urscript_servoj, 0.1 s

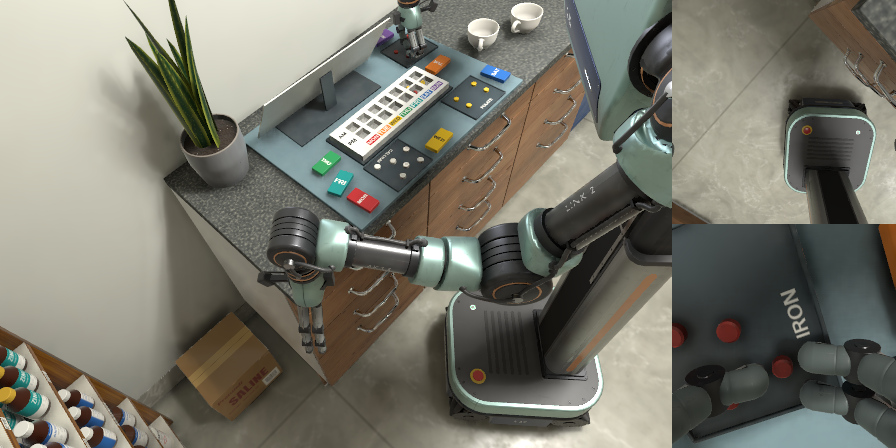R joints -1 51 63 57 -75 -140, 362 -609 35, -2 5 -100, -47 88 5, 15, tips 0 -17 129, 12 15 131, -12 16 131. L joints 21 1 87 1 -108 90, 522 241 124, 0 0 -100, 0 -100 0, 126, tips 0 75 145, 12 -74 147, -12 -74 147. Torso joints 932. Base. Camera 358 592 918, 16 -55 -82, -99 -9 -13
servoj([-0.0111, 0.8913, 1.1017, 0.9896, -1.3086, -2.4490]) # right
rq_move(224) # right
set_thumb([0.000, -0.017, 0.129]) # right
set_index([0.012, 0.015, 0.131]) # right
set_middle([-0.012, 0.016, 0.131]) # right
servoj([0.3581, 0.0125, 1.5221, 0.0114, -1.8802, 1.5696]) # left
rq_move(0) # left
set_thumb([0.000, 0.075, 0.145]) # left
set_index([0.012, -0.074, 0.147]) # left
set_middle([-0.012, -0.074, 0.147]) # left
set_torso([0.932])
set_base([0.000, 0.000, 0.0000])

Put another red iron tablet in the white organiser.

servoj([0.0189, 0.8576, 1.0508, 0.9558, -1.2935, -2.4790]) # right
set_base([0.000, 0.000, 0.0003])
